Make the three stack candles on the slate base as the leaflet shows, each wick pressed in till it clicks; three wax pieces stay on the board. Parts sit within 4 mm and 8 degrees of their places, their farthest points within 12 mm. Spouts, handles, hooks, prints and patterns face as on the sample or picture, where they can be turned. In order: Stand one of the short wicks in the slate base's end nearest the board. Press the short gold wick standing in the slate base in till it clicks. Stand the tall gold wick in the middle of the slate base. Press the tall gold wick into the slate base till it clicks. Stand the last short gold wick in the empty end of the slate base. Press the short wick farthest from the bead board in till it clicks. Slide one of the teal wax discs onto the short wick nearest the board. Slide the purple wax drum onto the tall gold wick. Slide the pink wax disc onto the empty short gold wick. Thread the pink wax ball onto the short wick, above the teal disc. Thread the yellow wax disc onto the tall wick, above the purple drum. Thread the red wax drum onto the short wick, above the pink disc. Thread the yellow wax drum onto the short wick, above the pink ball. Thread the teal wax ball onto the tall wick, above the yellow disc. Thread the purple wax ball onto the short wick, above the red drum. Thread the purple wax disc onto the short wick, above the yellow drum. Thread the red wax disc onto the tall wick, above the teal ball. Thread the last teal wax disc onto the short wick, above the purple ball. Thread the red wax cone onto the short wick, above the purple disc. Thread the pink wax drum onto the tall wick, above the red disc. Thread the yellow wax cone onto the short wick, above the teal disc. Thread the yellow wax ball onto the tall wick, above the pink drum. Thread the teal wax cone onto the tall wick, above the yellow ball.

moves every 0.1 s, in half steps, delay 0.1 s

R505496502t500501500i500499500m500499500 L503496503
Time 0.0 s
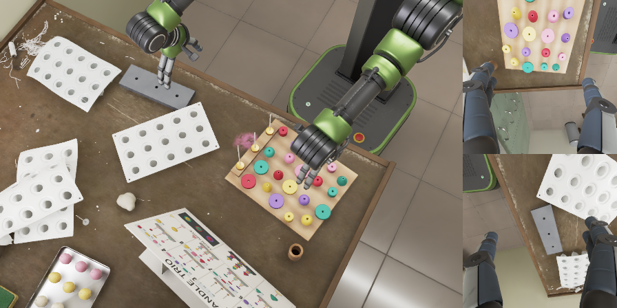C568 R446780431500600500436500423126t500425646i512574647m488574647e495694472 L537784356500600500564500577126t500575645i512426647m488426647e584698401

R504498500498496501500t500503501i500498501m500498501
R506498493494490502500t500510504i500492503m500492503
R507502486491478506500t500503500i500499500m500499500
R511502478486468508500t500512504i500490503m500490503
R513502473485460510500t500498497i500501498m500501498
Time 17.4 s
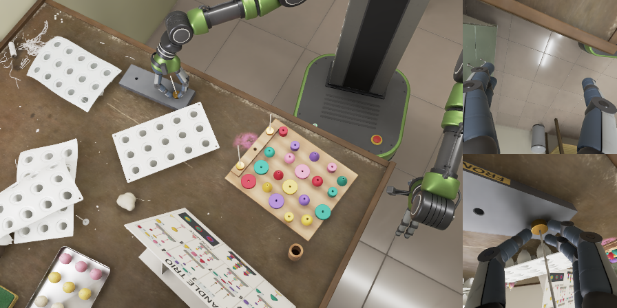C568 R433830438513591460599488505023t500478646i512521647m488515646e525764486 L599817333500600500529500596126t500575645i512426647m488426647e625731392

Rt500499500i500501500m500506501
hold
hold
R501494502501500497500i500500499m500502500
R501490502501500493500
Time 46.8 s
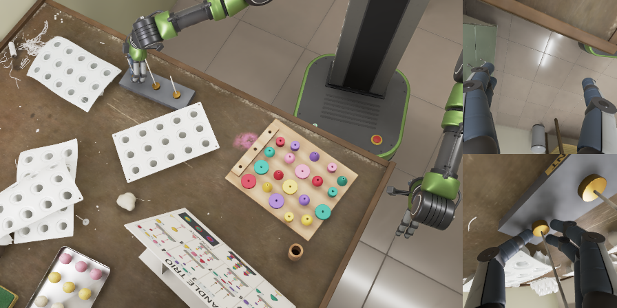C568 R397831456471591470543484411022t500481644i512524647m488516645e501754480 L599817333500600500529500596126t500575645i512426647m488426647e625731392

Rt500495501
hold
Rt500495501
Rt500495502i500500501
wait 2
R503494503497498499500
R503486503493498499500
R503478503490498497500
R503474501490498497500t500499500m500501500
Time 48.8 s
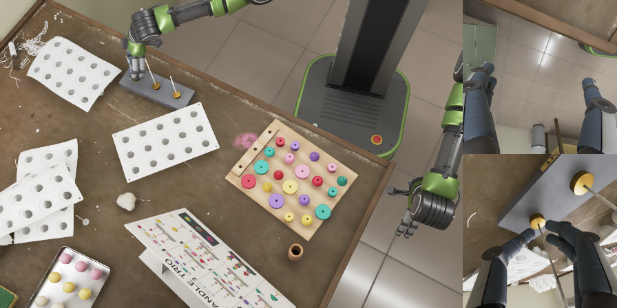C568 R398827456473589464544478413011t500486646i512515647m488515647e503755481 L599817333500600500529500596126t500575645i512426647m488426647e625731392

Rt500506500i500495500m500495500
Rt500506500i500495500m500495500
Ri500495500m500495500
R503498501i500495500m500495500
R503502501t500504498i500498499m500498499
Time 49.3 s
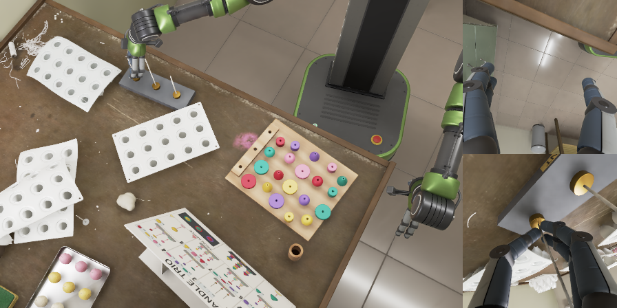C568 R398827456473589464544478413000t500494646i512508647m488508647e503755481 L599817333500600500529500596126t500575645i512426647m488426647e625731392

R503508501t500513493i500491496m500492496
R503514501t500521487i500485492m500486492
R504518500t500522486i500483490m500484491
R504522500t500523484i500481489m500484490
R504524500t500525483i500478488m500482490
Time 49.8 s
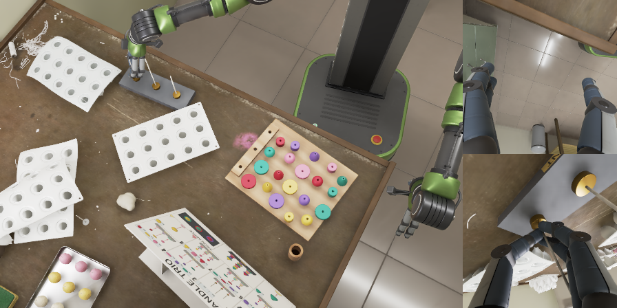C568 R398828456473589464544478413000t500498643i512506645m488502644e502754481 L599817334500600500529500596126t500575645i512426647m488426647e625731392

R504526500t500526481i500477488m500482489
R506530500
hold
R506528500
R506520500
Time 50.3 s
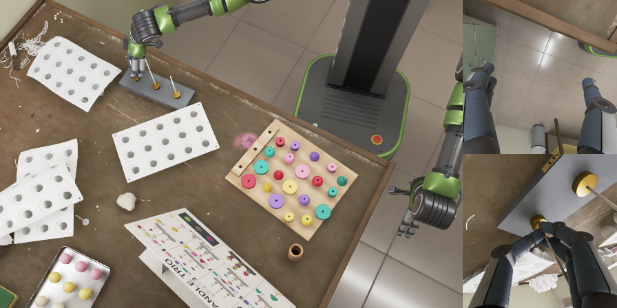C568 R397829456473589463544477413000t500499642i512507644m488501643e501754481 L600817334500600500529500596126t500575645i512426647m488426647e625730391

R504510500t500525483m500483490
R504498500t500517489i500483493m500489494
R504488500t500501498i500496499m500501500
R504478500t500487503i500507502m500512503
R504468500t500488503i500507503m500510503
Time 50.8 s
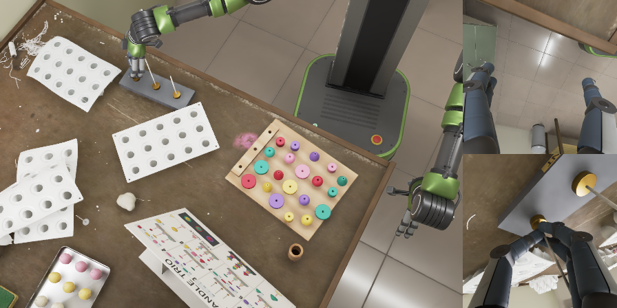C568 R397828456474589464544478413000t500495643i512507645m488504644e502755481 L599817333500600500529500596126t500575645i512426647m488426647e625731392

R504464500t500483503i500513503m500513503
R503466503t500490501i500508501m500508501
Rt500495500i500504500
R501486502
Rt500501500
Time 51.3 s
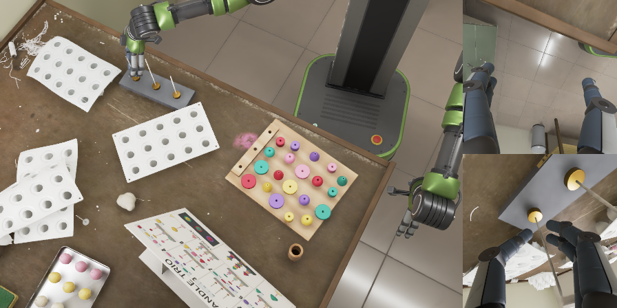C568 R398823456473589464544478413019t500481645i512518647m488517646e504755482 L599817333500600500529500596126t500575645i512426647m488426647e625731392

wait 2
R503498501
hold
R503504501
R500510500
R502518499
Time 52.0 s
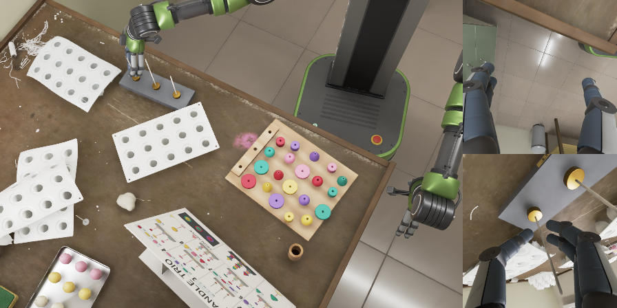C568 R398823456473589464544478413019t500481645i512518647m488517646e503755482 L599817333500600500529500596126t500575645i512426647m488426647e625731392

R502522499
R503522501
hold
hold
R503500501
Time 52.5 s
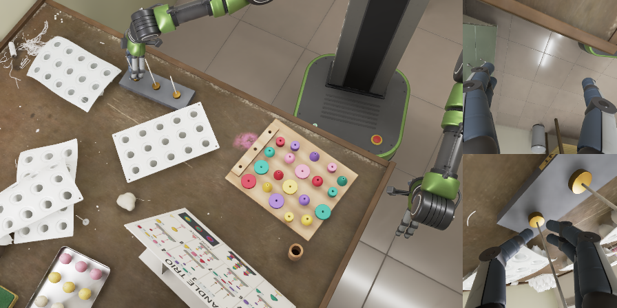C568 R397827456473589464544478413019t500481645i512518647m488517646e503755481 L599817333500600500529500596126t500575645i512426647m488426647e625731392

Rt500505500i500495500m500495500
hold
Rt500505500i500495500m500495500
Rt500505500i500494500m500495500
Rt500505500i500494500m500495500
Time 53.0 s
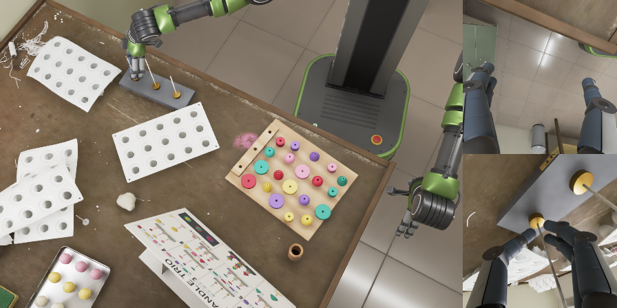C568 R397827456473589464544478413009t500487645i512513647m488512647e503755481 L599817333500600500529500596126t500575645i512426647m488426647e625731392

Rt500505500i500494500m500495500
Rt500505500i500494500m500495500
Rt500501500i500498500m500499500
R503500501t500510495i500492496m500492496
R503506501t500521487i500483490m500484491
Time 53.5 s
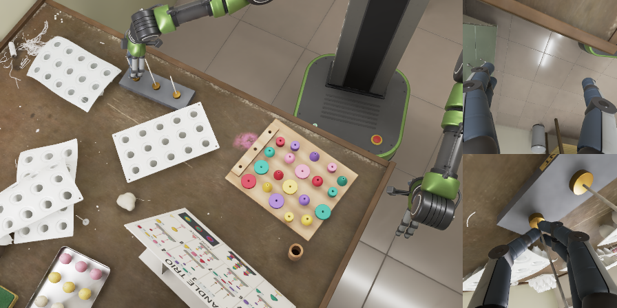C568 R398827456473589464544478413000t500492646i512506647m488506647e503755481 L599817333500600500529500596126t500575645i512426647m488426647e625731392

R503514501t500530479i500475485m500476486
R504518500t500527481
R504524500t500525483m500481489
R504528500
R504534500m500483490
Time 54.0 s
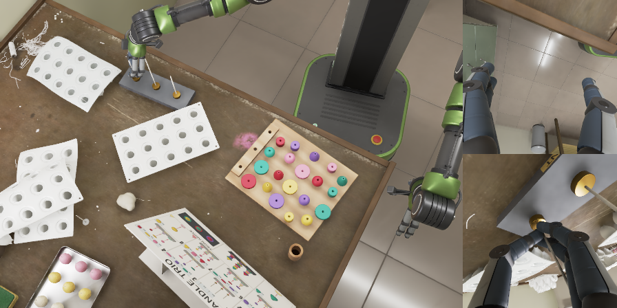C568 R398828456473589463544478413000t500497642i512504645m488499643e502754481 L599817334500600500529500596126t500575645i512426647m488426647e625731392

R506538500
R506540500502502499500
hold
R507532497
R507518497
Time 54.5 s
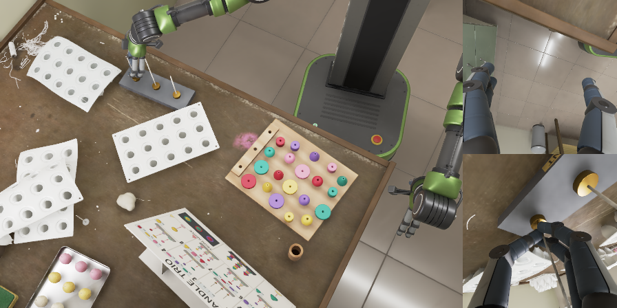C568 R397829457472589463543478413000t500497642i512505643m488499643e501754481 L600817334500600500529500596126t500575645i512426647m488426647e624730391

R506506498t500514492i500488495m500491495
R506492498t500501500i500499500m500499500
R504480499t500499500i500501500m500501500
R504470499t500498500i500503500m500502500
R504462500t500501499i500501500m500500499
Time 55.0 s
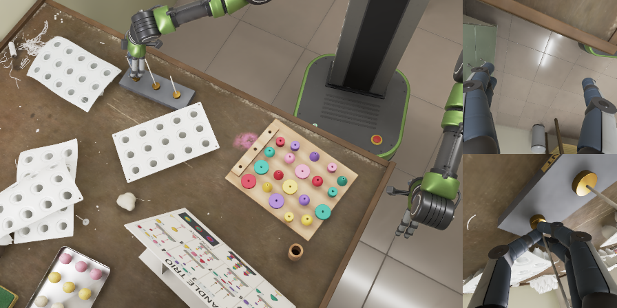C568 R397828456473589464543478412000t500494643i512506644m488501644e502755481 L599817333500600500529500596126t500575645i512426647m488426647e625731392

R504462500t500500499i500502500m500501500
R505470502t500493500i500510501m500511501
R503482501t500490501i500510502m500513502
Rt500489502i500507502m500512502
Rt500494502i500503502m500508502
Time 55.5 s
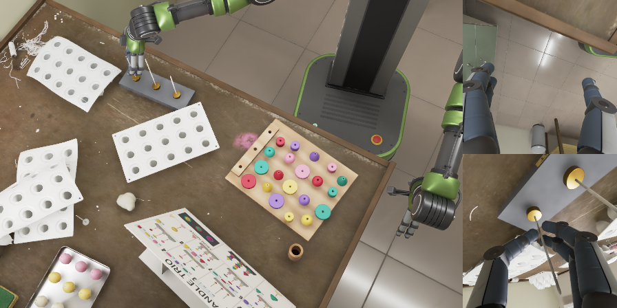C568 R398822456473589464543478413010t500486644i512515645m488511645e504755481 L599817333500600500529500596126t500575645i512426647m488426647e625731392

hold
Ri500501500
hold
Rm500501500
hold
R503496501
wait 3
R502480499500498500500
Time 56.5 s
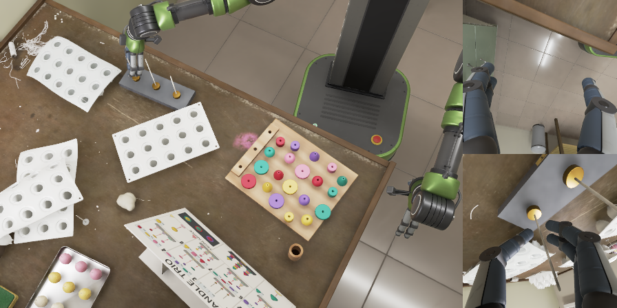C568 R398822456473589464543478413018t500481645i512517646m488517646e504755482 L599817333500600500529500596126t500575645i512426647m488426647e625731392

R499460492500494500500t500499500i500501500m500501500
R491444467501482502500
R489438440503470503500t500498500i500503500m500503500
R504440419504460505500m500502500
R526446410506454504500t500496500i500504500m500504500
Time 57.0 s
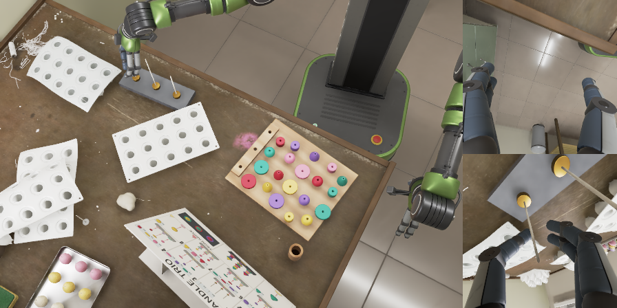C568 R396813449476589462555480419022t500480646i512519646m488519646e502754479 L599817333500600500529500596126t500575645i512426647m488426647e625731392

R555454407504450505500t500497500
R579462406504450505500t500496500i500504500m500504500
R596468407504450505500t500497500i500504500m500504500
R605470408503450503500t500496500i500504500m500504500
R612472408501450504500t500496500i500504500m500504500
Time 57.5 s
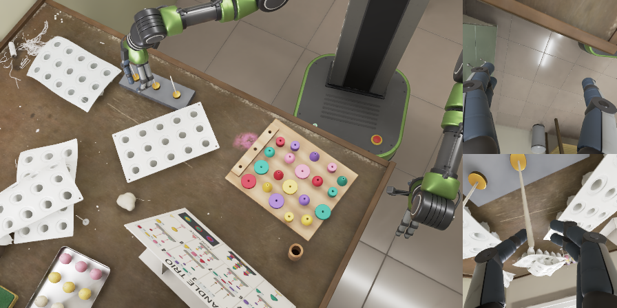C568 R411806430487590459579485441033t500475646i512524646m488524647e512758477 L599817333500600500529500596126t500575645i512426647m488426647e625731392

R614474407501452504500t500496500i500504500m500504500
R616476408501452504500t500496500i500504500m500504500
R616478408503452503500t500496500i500504500m500504500
R616480408503450503500t500496500i500504500m500504500
R617484410504450505500t500496500i500504500m500504500
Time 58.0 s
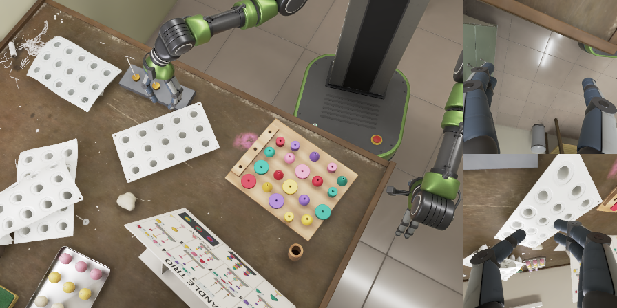C568 R434801411498591459595488470044t500469646i512530647m488530647e523762476 L599817333500600500529500596126t500575645i512426647m488426647e625731392

R620492411504450505500
R620498413501450504500t500498500i500502500m500502500
R621506415503452503500
R621510415503452503500
R624518416504452505500
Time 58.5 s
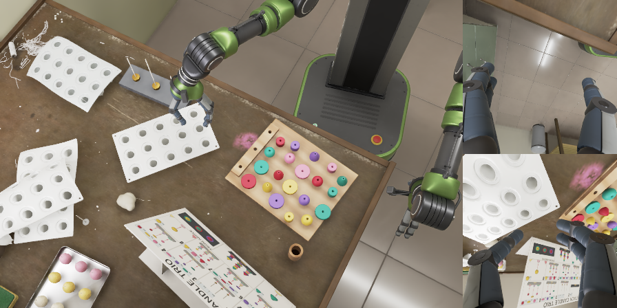C568 R458801394509592463600492503050t500466646i512533646m488533647e530764476 L599817333500600500529500596126t500575645i512426647m488426647e625731392

R622524419504452505500
R623528420504452505500
R623530420504452505500
R623530420504452505500
R623530420502454506500
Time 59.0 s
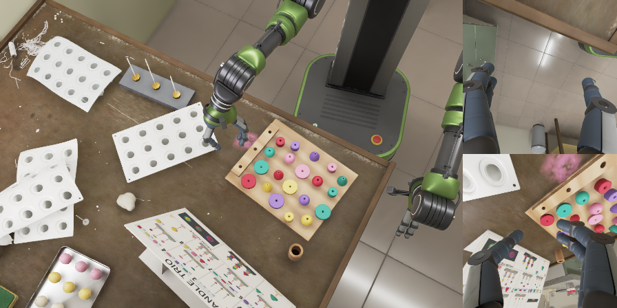C568 R482807378516594471594495535050t500466646i512533646m488533647e535764474 L599817333500600500529500596126t500575645i512426647m488426647e625731392

R623530420503454503500
R623530420503454503500
R623528420504452505500
R623530420504452505500
R623528420502452506500
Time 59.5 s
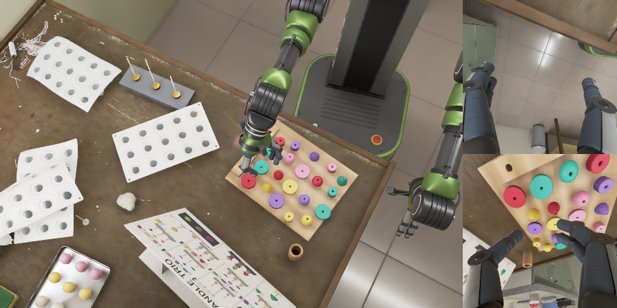C568 R507813362521596480578496563050t500466646i512533646m488533647e538763466 L599817333500600500529500596126t500575645i512426647m488426647e625731392

R623530420504454505500
R623530420504454505500
R623530420504454505500
R620530422503452503500
R610528426503454503500
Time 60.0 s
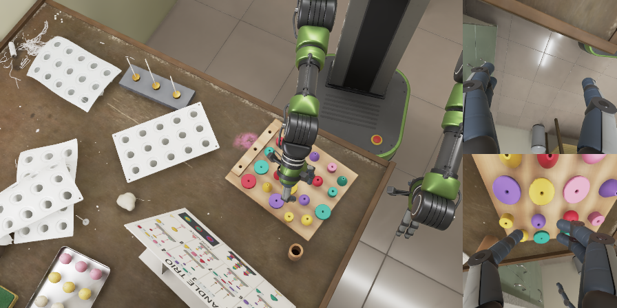C568 R531820347523597490554496584050t500466646i512533646m488533647e541758452 L599817333500600500529500596126t500575645i512426647m488426647e625731392

R589524438503462501500
R566520454503470501500
R539512474
R519506488500490500500
hold
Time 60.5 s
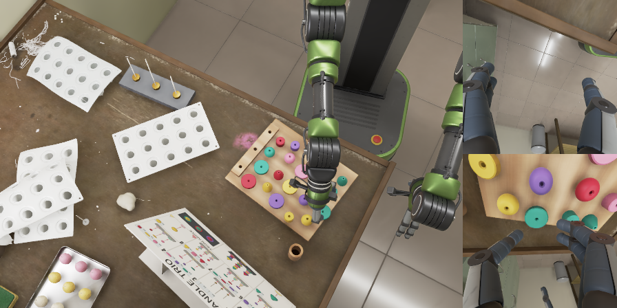C568 R544824338523597497537494593050t500466646i512533646m488533647e543752442 L599817333500600500529500596126t500575645i512426647m488426647e625731392

hold
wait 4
R497498503
hold
hold
hold
